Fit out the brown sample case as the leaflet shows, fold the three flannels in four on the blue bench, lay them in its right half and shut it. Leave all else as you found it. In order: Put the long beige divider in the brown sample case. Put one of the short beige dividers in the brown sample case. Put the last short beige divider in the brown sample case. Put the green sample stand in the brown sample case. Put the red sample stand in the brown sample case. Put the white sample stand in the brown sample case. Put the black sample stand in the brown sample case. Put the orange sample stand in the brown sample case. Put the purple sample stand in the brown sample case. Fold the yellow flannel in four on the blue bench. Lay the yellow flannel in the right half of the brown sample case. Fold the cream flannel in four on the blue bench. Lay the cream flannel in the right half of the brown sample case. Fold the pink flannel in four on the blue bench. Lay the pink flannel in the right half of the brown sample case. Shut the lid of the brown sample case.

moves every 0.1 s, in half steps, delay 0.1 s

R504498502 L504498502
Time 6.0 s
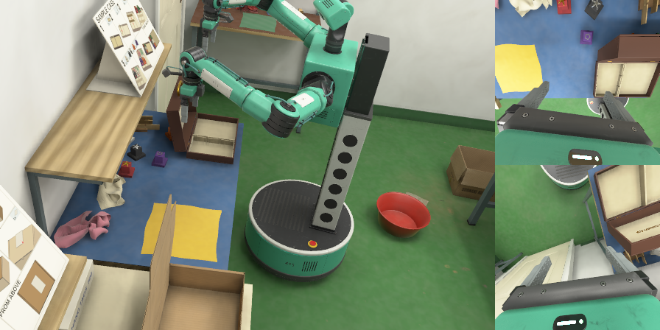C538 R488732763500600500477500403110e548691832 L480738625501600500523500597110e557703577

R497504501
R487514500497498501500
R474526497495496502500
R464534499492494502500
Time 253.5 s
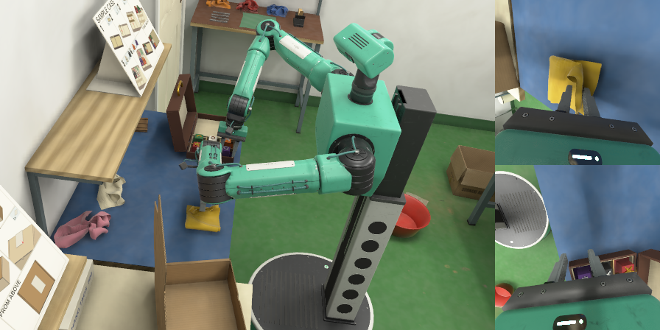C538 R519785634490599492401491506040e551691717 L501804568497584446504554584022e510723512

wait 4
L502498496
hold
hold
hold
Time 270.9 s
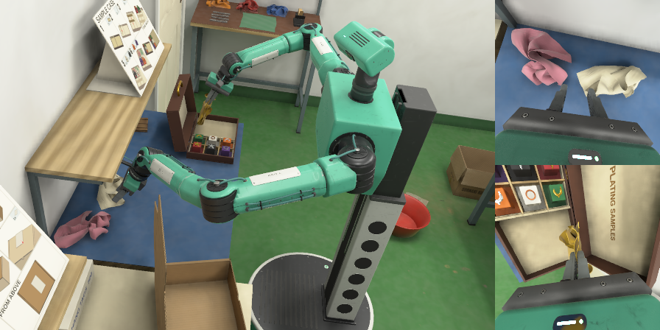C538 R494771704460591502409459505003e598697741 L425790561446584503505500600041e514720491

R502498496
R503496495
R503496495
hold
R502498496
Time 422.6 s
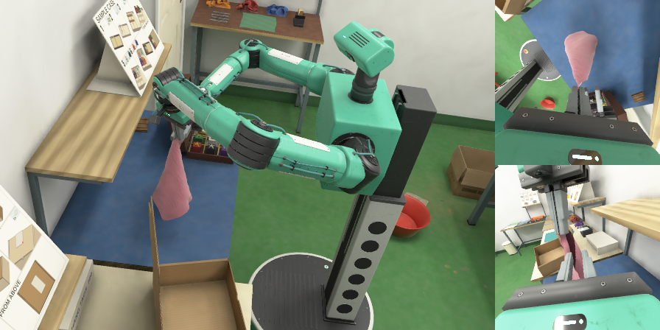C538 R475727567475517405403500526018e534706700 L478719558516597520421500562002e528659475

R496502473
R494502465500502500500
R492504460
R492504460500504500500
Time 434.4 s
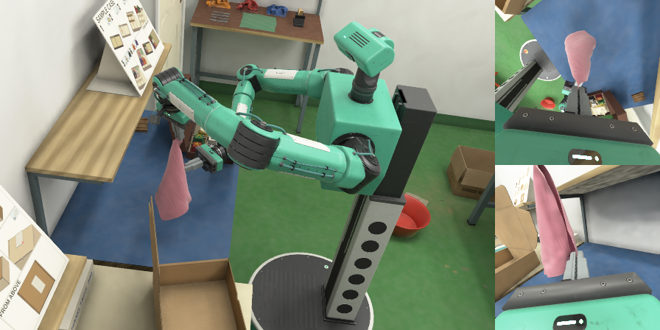C538 R481761574423505437437500578001e537732696 L478719558516597520421500562002e528659475

hold
hold
R504498502500498500500 L503498499500506500500
R505498503501496498500 L504500497501512498500
R507498504502494496500 L506500497501520498500
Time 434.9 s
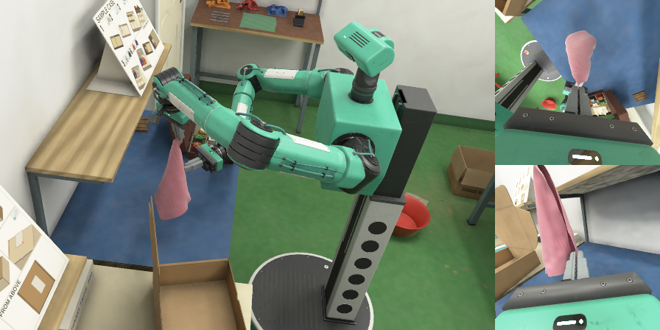C538 R481761574423506436436500577001e537731697 L478719558517597519424500565002e528660475

R506496506504492497500 L506500497500524500500
R508496506504490497500 L507500495500528500500e491506509
R507496508505488496500 L507502495500530500500e491508509
R509494509505488496500 L509502496500532500500e491510509
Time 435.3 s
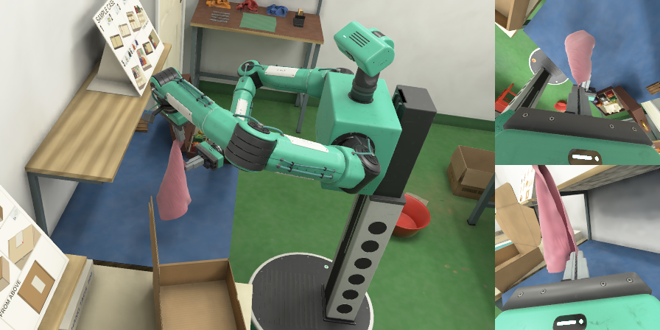C538 R482761575428509431431500572001e538727700 L479720556521596516439500579002e527661476

R510494507505488496500 L510504494501532498500e491512509
R510494507503490495500 L508502493501532498500e491510509
R508494506502490496500 L508504493500532500500e491510509
R510494507504488497500 L508504493500532500500e491510509
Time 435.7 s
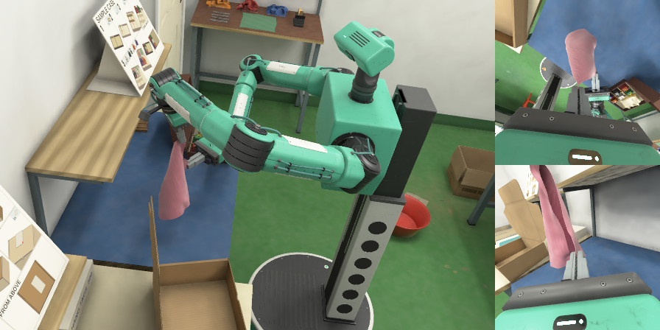C538 R484760577434513426425500566001e540723704 L480721555525596511460500591002e525663477

R509494509505488496500 L508504493500530500500e491512509
R509492509505488496500 L508502493501530498500e493508510
R509492509506490497500 L508504493501532498500
R509492509509490496500 L508504493500532500500
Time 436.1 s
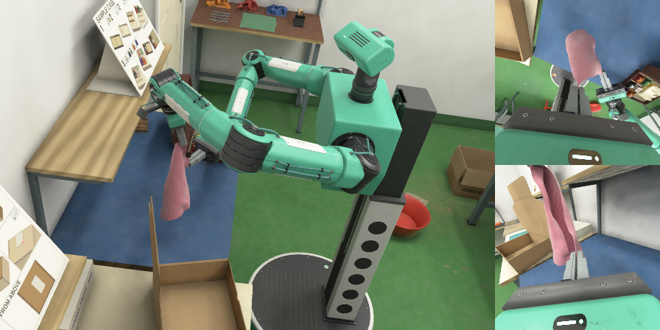C538 R485759579441518421420500560001e541718707 L481722554528596505482500598002e524664478

R509492509510488494500 L509506491500532500500
R510492510510488494500 L509508491498532499500
R511492513510488494500 L509508491499530497500
R509490512510490494500 L509508491501530498500
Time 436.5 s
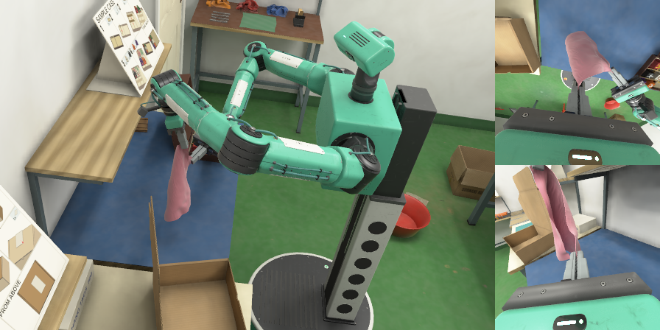C538 R487758581448525418416499554001e541711708 L483723552529596499503500600002e524666478

R509490512510490494500 L510508490500532500500
R512490511510488494500 L510508490498532499500e495502509
R512488511512488495500 L511510492498532499500
R510488510512488495500 L511510492499532497500
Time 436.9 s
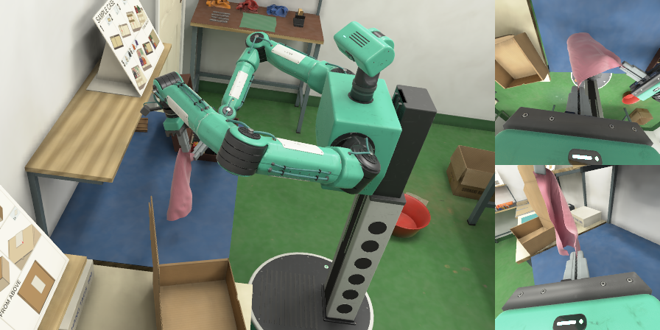C538 R489756584456534417411500546001e542702710 L484726550529595492526500597002e523667479

R510488510511488492500 L509510491501532498500
R510488507511490492500 L509508491500530500500
R510488507512490495500 L512508491498530499500
R510488507514490496500 L512508491498530499500
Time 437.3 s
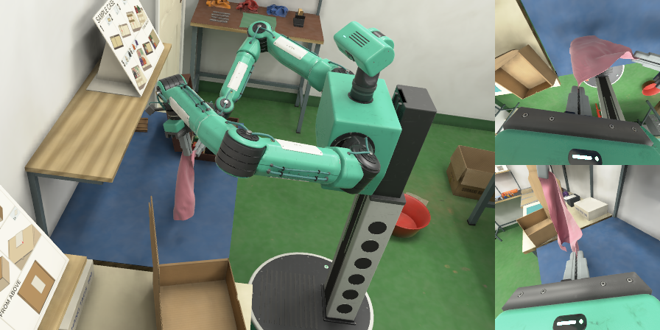C538 R491754586465542417408500539001e542690709 L486728549527595486547500588002e522669479

R510488507516490495500 L512510491498528499500e499502502
R511488506516490495500 L512510491498528499500e499500502
R510488507516490495500 L512510491500530500500
R510486507516490495500 L512510491500530500500
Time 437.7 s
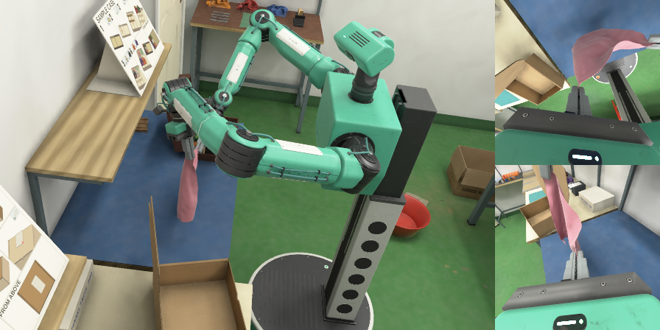C538 R493752588472553420405499532001e542677705 L488730547524595479565500576002e522669479

R510486507516492495500 L512510491498528499500
R511486506515492497500 L512510491498528499500
R511486506515490497500 L512510491498530499500
R512486504514490494500 L512508491498530499500
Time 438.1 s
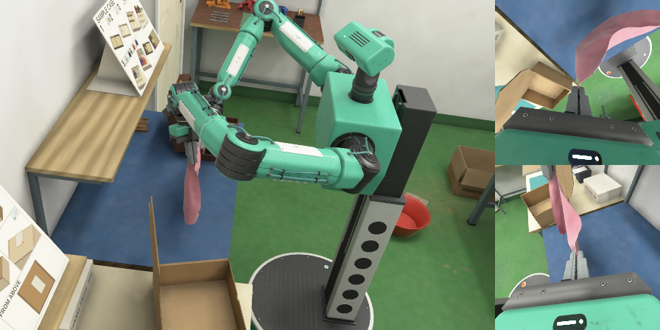C538 R494749589479562425403499526001e542664699 L490733545519594474580500560002e522670477

R512488504514490494500 L511508492498528499500e500500500
R510488503515492497500 L511508492498526499500
R508486502517492498500 L510508494498526499500
R509486500517492498500 L510508494500524500500
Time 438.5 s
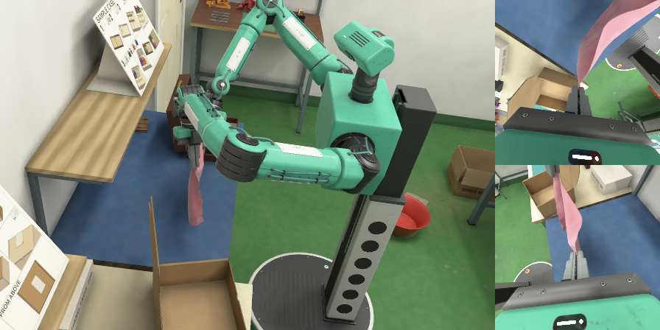C538 R496747590486571431402500519001e543654693 L492735543514594469591500542002e522670476

R509486500517494498500 L510508494500522500500
R509486500517494498500 L510508494498522499500
R508486502517494498500 L510508494497522501500
R508488502515494497500 L510508494497522501500
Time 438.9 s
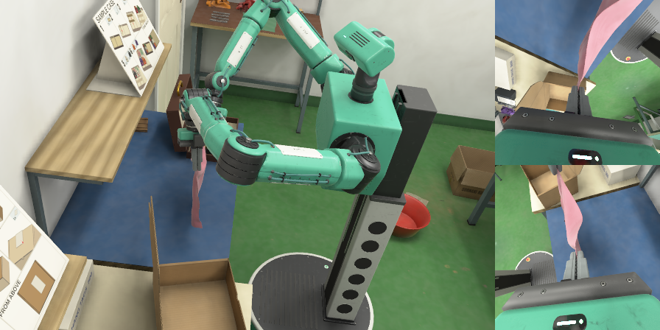C538 R497744591491580441401499514001e546642682 L494738542508594466597500523002e523672475

R508486502515494497500 L510508494498522499500
R508486502517492498500 L509508496498522499500
R509488500517494498500 L509508496500522500500e502500496
R507488499516494500500 L509506496500522500500
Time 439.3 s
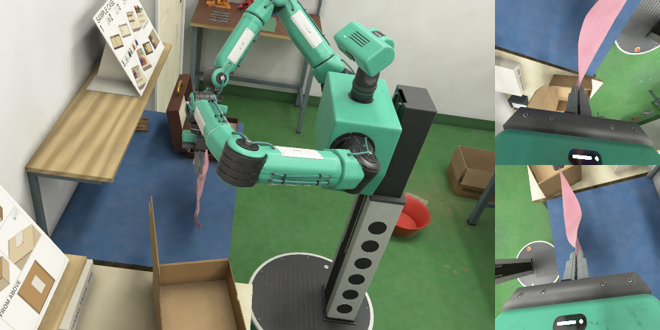C538 R499742591495587451400500509001e548635674 L495740541503593464600500507002e523672474

R506488501514494499500e502488476 L509504496497518501500
R506490501510496499500e499498490 L507504499497514501500
R506494501507498499500e496502495 L506502501500512500500
R504496502504498500500
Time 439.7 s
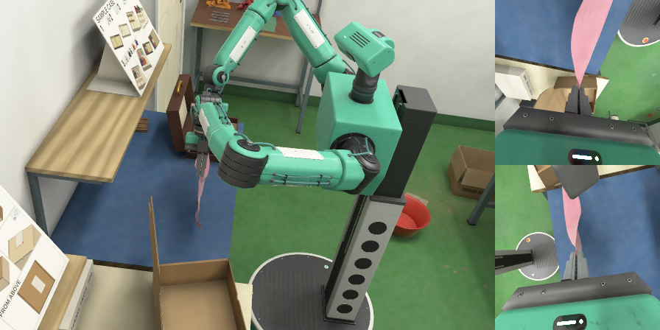C538 R500740591497591458400500506001e549633671 L497741540499593463600500497002e524672473

hold
hold
hold
hold
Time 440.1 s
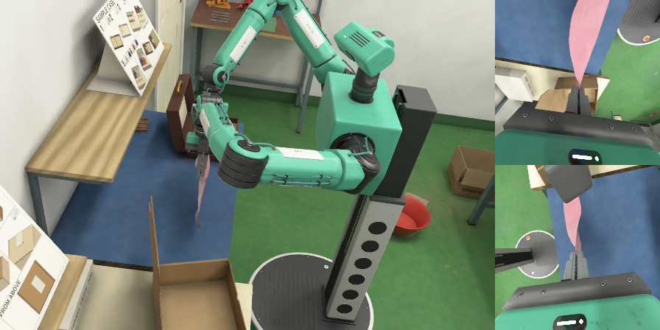C538 R500740591498591459400500505001e548633670 L497741540498593463600500495002e524672473

L501500503
hold
hold
hold
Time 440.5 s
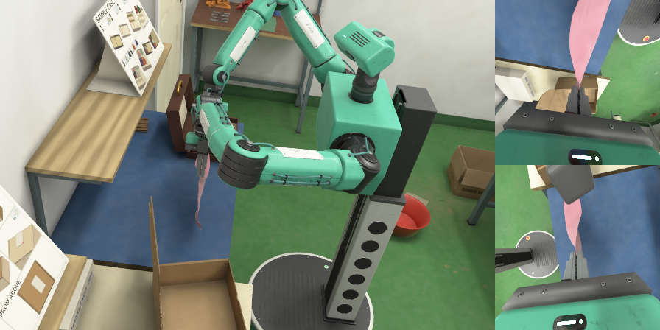C538 R500740591498591459400500505001e548633671 L497741540498593463600500495002e524672473

hold
hold
R503498504 L503498499
R502498508e494512515 L503498495
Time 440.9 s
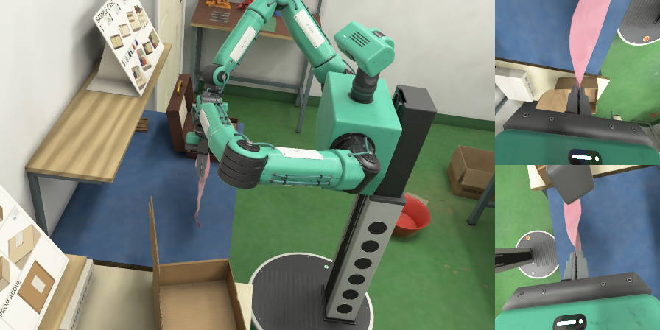C538 R500740591498591459400500505001e548633671 L497741540498593463600500495002e524672473

R504498509e493516521 L502498492
R504498509e493516517
L502498496
hold
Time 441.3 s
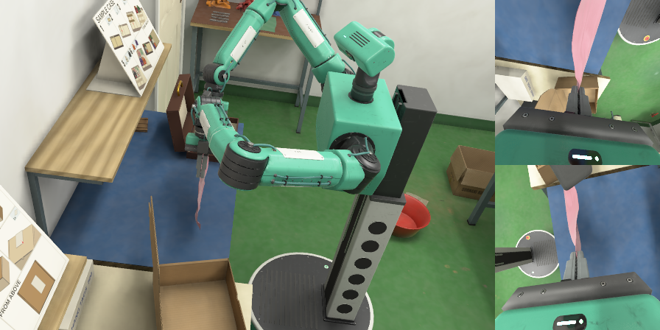C538 R500740593498591459400500505001e548635674 L497741539498593463600500495002e524672472

hold
hold
hold
hold
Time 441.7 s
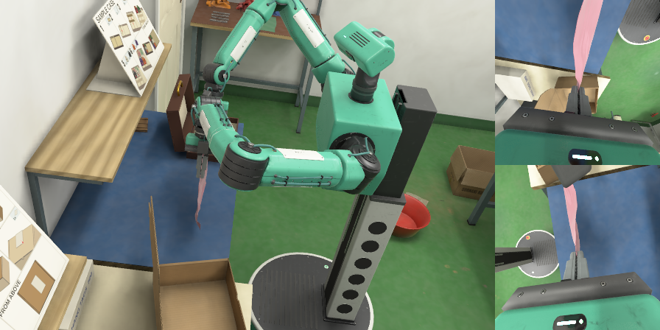C538 R500740593498591459400500505001e548635674 L497741539498593463600500495002e524672472

hold
R502500501
R504508502 L504502500
R504516502503500499500e485518503 L506506501
R504524502e479526505 L507514499
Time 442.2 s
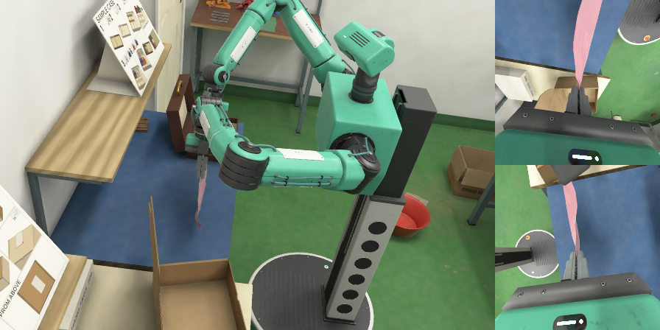C538 R500742593498592460400500505001e547636674 L497742539498593463600500495002e524673472

R504532502503500499500e475530505 L505518498
R504536502504500500500e472534505 L503524499497500501500
R500536500e471538507 L498526499
R490534501e470544509 L488530501
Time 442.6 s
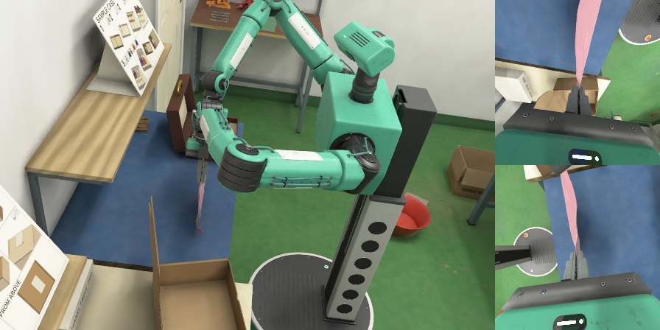C538 R500749593498593462400500505001e543642676 L497747538498593462600500495002e523675472

R480532503e470550513 L480530503
R476532503e469554515 L473532504
R471530503500500500500e469556515 L471530503
R473528504e471558516 L471528503
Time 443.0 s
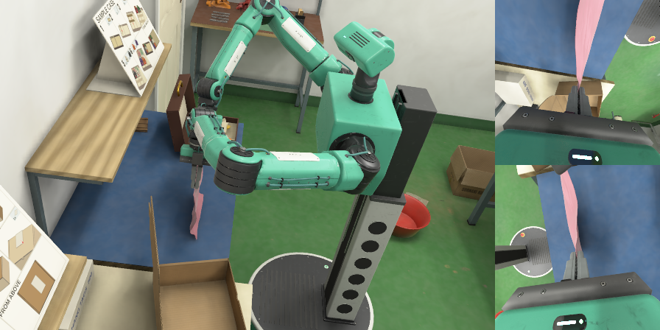C538 R495756594498593462400500505001e538649678 L492753539498593462600500495002e521678474

R473526504e474558515 L472526501
R471526503e477556513 L471524503
R471526503e478550504 L471524503
R471526503 L471526503
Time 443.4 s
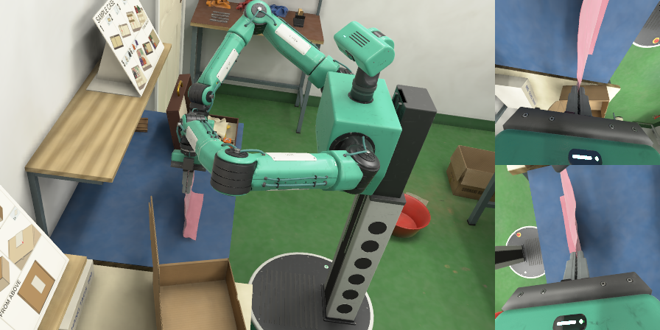C538 R488763594499593462400501505001e532663681 L485760539498592462600500495002e519682477

R470524502 L470524502
R470524500 L470526502
R472524501 L470524502
R471526503 L471524503
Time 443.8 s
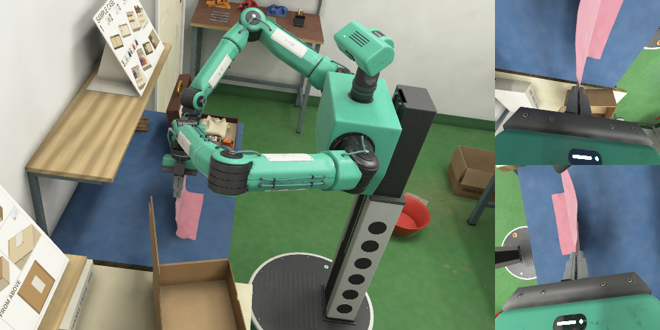C538 R481768594498593462400500505001e529669680 L478766539498592462600500495002e517686480

R471526503 L471524503
R471524503 L471524503
R471524503 L471524503
R471524503 L471524503e490516522
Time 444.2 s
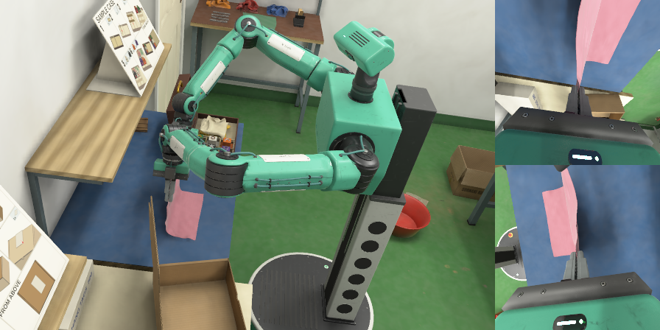C538 R475773595498593462400500505001e526674679 L472771540498592462600500495002e515689483

R472526501 L472524501e491516520
R474524502 L474524502e492520519
R476522503 L477522501e492520519
R481518501 L479516500e494516515
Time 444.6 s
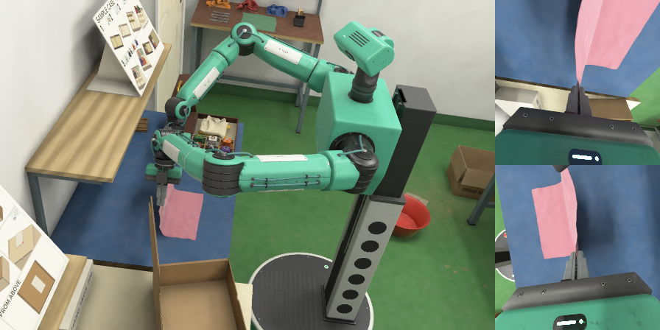C538 R468779595499593462400501505001e524681676 L466777540498593462600500495002e514693486

R487510500 L486512501e496508516
R496504500e496514491 L495506502e494510511
Le497508505
hold
